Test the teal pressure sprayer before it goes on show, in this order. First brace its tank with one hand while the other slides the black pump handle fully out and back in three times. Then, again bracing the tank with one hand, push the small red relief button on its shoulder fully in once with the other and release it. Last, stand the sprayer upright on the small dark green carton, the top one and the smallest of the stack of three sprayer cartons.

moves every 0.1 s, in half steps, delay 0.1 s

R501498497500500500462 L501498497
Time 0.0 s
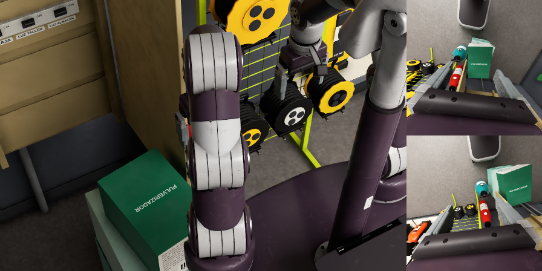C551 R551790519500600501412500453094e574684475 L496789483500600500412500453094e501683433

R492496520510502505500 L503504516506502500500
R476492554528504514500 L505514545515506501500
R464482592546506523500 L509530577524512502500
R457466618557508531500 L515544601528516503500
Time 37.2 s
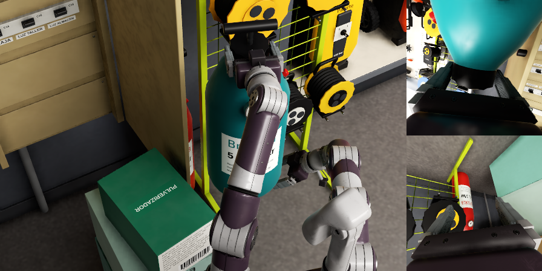C551 R555971588432571521471500404094e592878530 L521771533487527595401500487092e511800427

R499456496e500464500 L499448492e501458502
R499466498e500476500 L500462494e499468498
Re500492500 L501476496e497486492
hold
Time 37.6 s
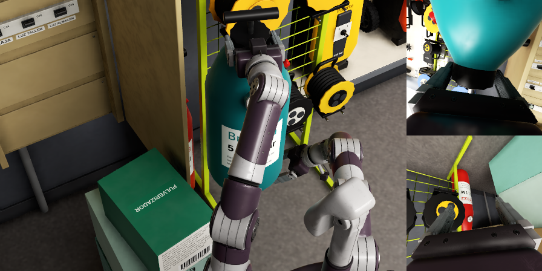C551 R555963587432571521471500404094e592870530 L521763533487528595401500487092e511792427

hold
hold
hold
L494484487506498500500
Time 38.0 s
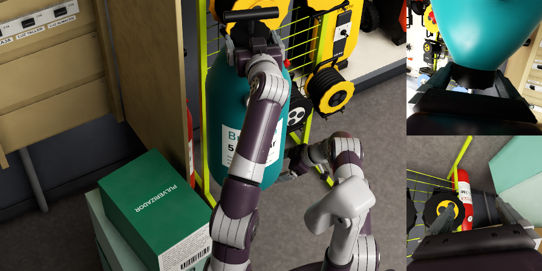C551 R555963588432571521470500404094e592870530 L521763533487529595401499487092e511791427

L487488479506496500500
L480490465504494501500
L474488454503492501500
L467486446502488499500
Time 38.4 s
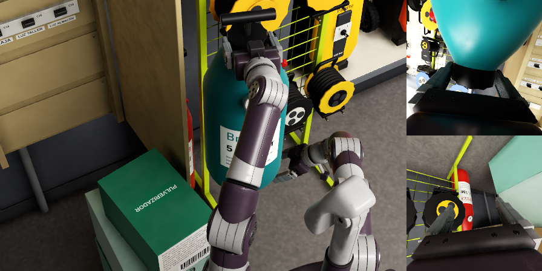C551 R555963588432571521471500404094e592870530 L519763530484526595401500484092e510790422

L461490441502486499500
L452490434504484499500
L444488428506482500500
L436488429503480501500
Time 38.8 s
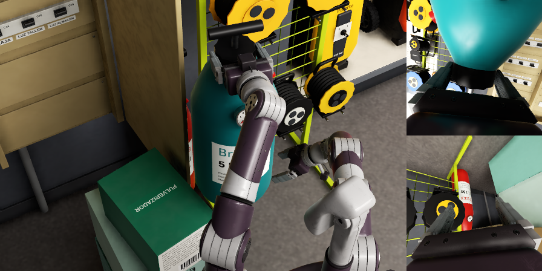C551 R555963587432571521471500404094e592870530 L511763519475527593403500474092e506788412

L430490435501482502500
L423490448500482500500
L417488460504480501500
L413486472506478500500
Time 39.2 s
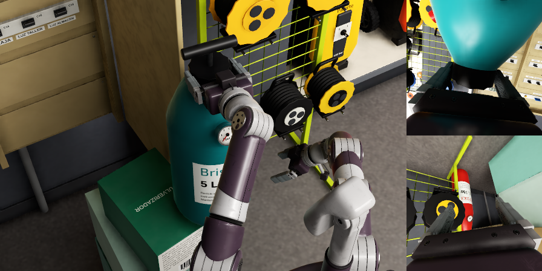C551 R555963587432571521471500404094e592870530 L496763506463528588408499461092e502788402

L409488482507478502500
L410496495503480501500
L415506503501480502500
L426512512501480502500
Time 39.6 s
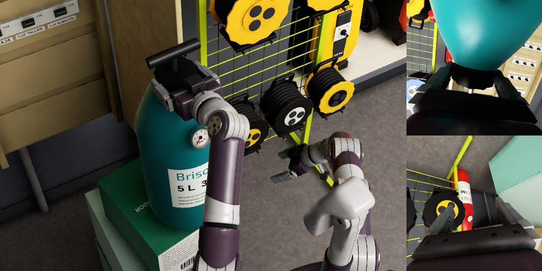C551 R555963587432571521471500404094e592870530 L477763504450526583414501448092e503788399

L441514518503482501500
L454512520502486499500
L465506516502490499500
L475500513503492501500
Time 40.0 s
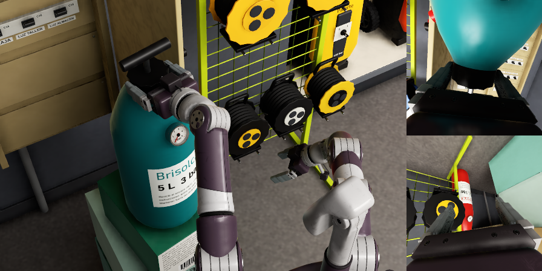C551 R555963587432571521470500404094e592870530 L463768508440526576422500438092e504788404

L484496508
L492492501501498502500
L499490496
hold
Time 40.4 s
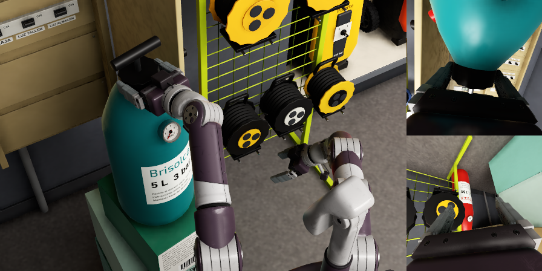C551 R555963587432571521470500404094e592870530 L459770511437526573424500435092e503788407

L503488497507500502500
hold
L503488495
hold
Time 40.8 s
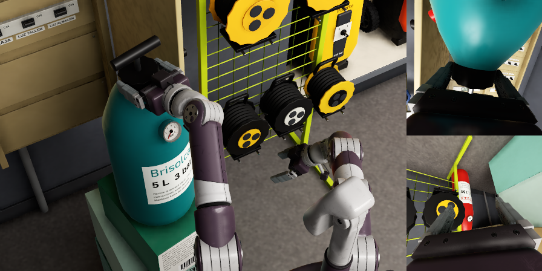C551 R555963587432571521470500404094e592870530 L459770511437526573424501435092e503788407

L503492491
L502496493503500503500
L501498497506500504500
L501498496504500505500
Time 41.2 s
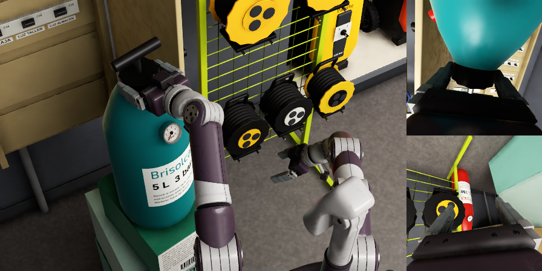C551 R555963587432571521470500404094e592870530 L459771510437527573424500435092e503788407

L502500493
L504500492
L504498492
L501502496
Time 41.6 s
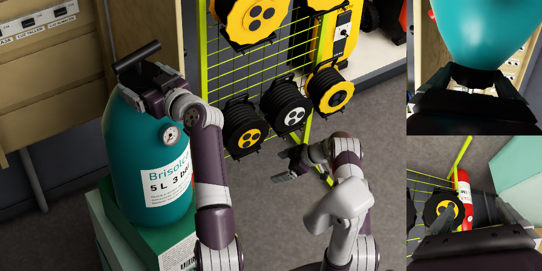C551 R555963587432571521471500404094e592870530 L459773510437525573424499435092e504788405

L501508497
L501492496503500501500
hold
hold
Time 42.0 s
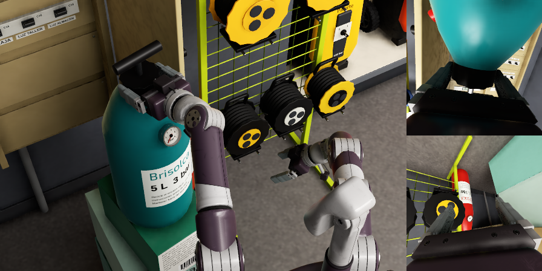C551 R555963587432571521470500404094e592870530 L459773510437524574424499435092e504788405

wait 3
L501492496
L501496496
L499506498497500499510
L499508498
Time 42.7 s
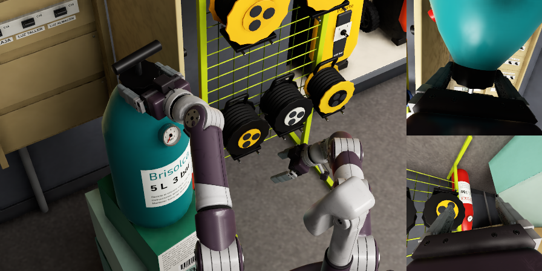C551 R555963587432571521470500404094e592870530 L459773510437525574424499435092e504788405

L499510498
hold
hold
hold
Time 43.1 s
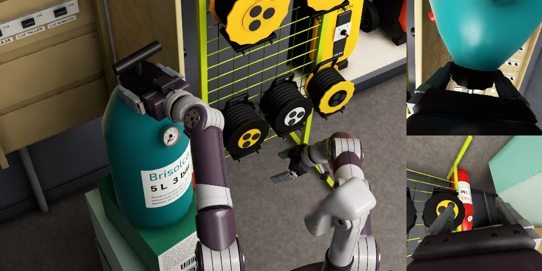C551 R555963587432571521470500404094e592870530 L459774510437526573424499435094e504788405

L499500498
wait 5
L500498494
hold
hold
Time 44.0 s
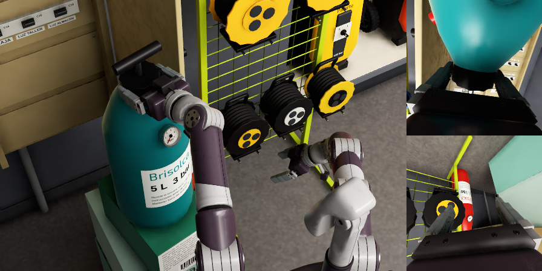C551 R555963587432571521470500404094e592870530 L459774510437526573424499435094e504788405

hold
L502496493
L506492487
L511488482
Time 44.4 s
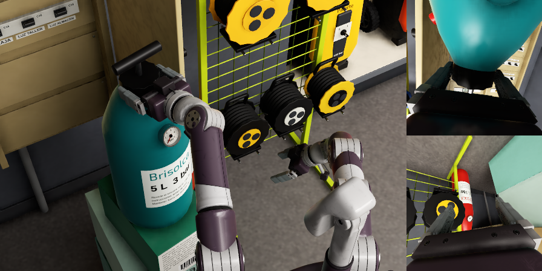C551 R555963587432571521470500404094e592870530 L460774509437526573424499435094e504788405

L516486478
L521484470
L528484463
L535486454
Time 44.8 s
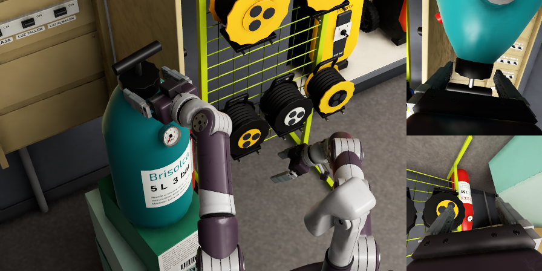C551 R555963587432571521471500404094e592870530 L464771505437526573424498435094e504788402

L540486449
L541484446
L540486449
L533488455
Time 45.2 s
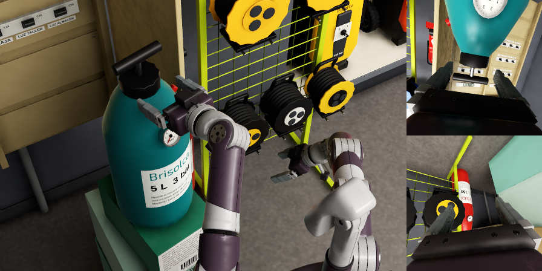C551 R555963587432571521471500404094e592870530 L472768495437525573424498435094e502789394

L525490466
L513494481
hold
hold
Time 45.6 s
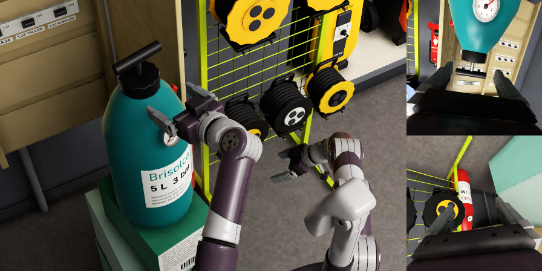C551 R555963587432571521471500404094e592870530 L477766489437525573424499435094e499790391

hold
hold
hold
hold
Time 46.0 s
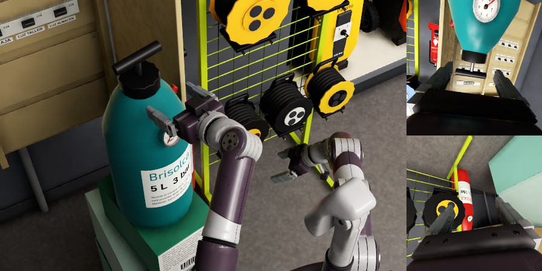C551 R555963587432571521470500404094e592870530 L477766489437526573424499435094e499789391

hold
hold
hold
hold
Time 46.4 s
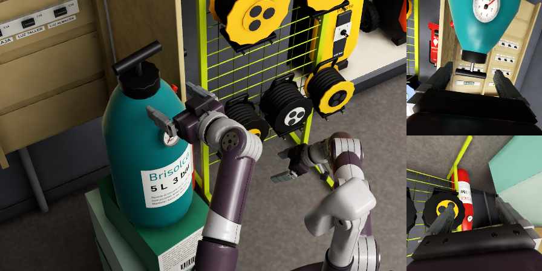C551 R555963587432571521470500404094e592870530 L477766489437526573424499435094e499789391

done
